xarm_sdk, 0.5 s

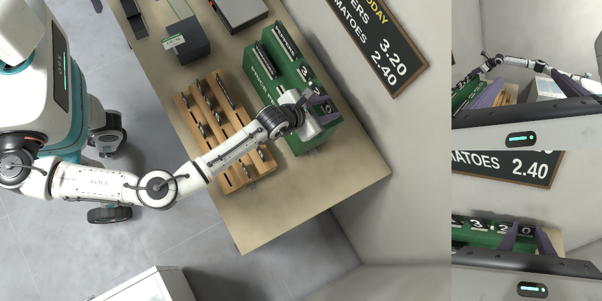R 813 -122 234, 74 28 -61, 36 -93 0, 44. L 336 80 516, 30 -93 -20, -87 -36 35, 128. Base. Camera 460 -500 1312, 5 26 -96, 99 -13 2
right.set_servo_cartesian([813.4, -122.4, 234.4, 179.8, -52.3, 21.2])
right.set_gripper_position(292)
left.set_servo_cartesian([335.8, 79.7, 516.1, 119.3, -66.5, -9.2])
left.set_gripper_position(850)
base.move(0.0, 0.0, 0.0)

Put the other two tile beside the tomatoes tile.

right.set_servo_cartesian([783.5, -128.6, 248.0, 179.7, -52.2, 21.2])
right.set_gripper_position(391)
left.set_servo_cartesian([335.9, 79.7, 516.1, 119.3, -66.5, -9.2])
